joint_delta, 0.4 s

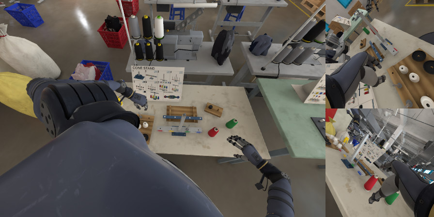R joints 19 19 -14 48 104 -74 -110, 493 -154 167, 12 59 -80, 20 77 60, 96, tips 15 -12 123, 21 106 124, 4 106 125, -13 107 122, -28 104 102. L joints -36 64 -1 92 111 -41 -89, 290 431 180, 0 0 -100, -54 84 0, 13, tips 15 -27 124, 15 -67 125, 6 -43 74, -10 -41 66, -21 -39 59. Torso joints 934. Base. Head 44 60. Camera 98 46 889, 36 35 -87, 70 -72 0

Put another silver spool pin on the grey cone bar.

R501500500498500500499500t500500500r500500500 L519438499398528497437501t500500500i500501500m500500500r500500500l500500500 B500500500 E499500
